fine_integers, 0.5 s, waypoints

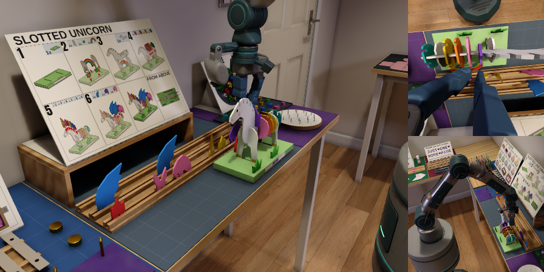R 547 -177 144, 0 1 -100, 54 84 1, 11. Base. Camera 245 666 471, 40 -82 -41, -90 -45 0
54743,-17725,14432,-8767,-30155,-224,1098,0,0,0

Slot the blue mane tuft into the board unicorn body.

56625,-29939,11206,-18558,-25398,-77,1100,12,-4,-3
